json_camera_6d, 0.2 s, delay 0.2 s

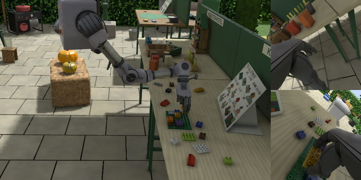R 279 96 1661, -4 92 40, 2 40 -92, 57, tips 15 11 124, 24 84 125, 5 84 125, -12 43 56, -28 40 51. L -160 -173 2335, -4 91 41, -95 9 -29, 96, tips 15 12 123, 26 -105 124, 5 -106 125, -16 -106 122, -40 -102 103. Base. Camera 819, 4 -91 -40
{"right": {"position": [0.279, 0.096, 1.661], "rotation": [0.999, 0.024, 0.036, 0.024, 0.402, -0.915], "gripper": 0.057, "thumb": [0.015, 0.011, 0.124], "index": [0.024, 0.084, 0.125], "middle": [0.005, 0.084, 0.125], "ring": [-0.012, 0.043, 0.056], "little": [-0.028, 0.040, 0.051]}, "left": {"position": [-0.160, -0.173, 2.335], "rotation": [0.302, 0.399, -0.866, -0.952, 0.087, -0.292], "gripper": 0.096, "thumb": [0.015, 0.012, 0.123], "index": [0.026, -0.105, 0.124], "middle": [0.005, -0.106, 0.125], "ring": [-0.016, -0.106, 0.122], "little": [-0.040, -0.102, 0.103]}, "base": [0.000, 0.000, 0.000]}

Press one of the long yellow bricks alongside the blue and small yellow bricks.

{"right": {"position": [0.277, 0.101, 1.681], "rotation": [0.999, 0.035, 0.023, 0.007, 0.405, -0.914], "gripper": 0.043, "thumb": [0.019, 0.049, 0.115], "index": [0.022, 0.064, 0.123], "middle": [0.005, 0.065, 0.121], "ring": [-0.012, 0.042, 0.056], "little": [-0.028, 0.040, 0.051]}, "left": {"position": [-0.161, -0.172, 2.335], "rotation": [0.302, 0.397, -0.867, -0.953, 0.087, -0.292], "gripper": 0.096, "thumb": [0.015, 0.012, 0.123], "index": [0.026, -0.105, 0.124], "middle": [0.005, -0.106, 0.125], "ring": [-0.016, -0.106, 0.122], "little": [-0.040, -0.102, 0.103]}, "base": [0.000, 0.000, 0.000]}
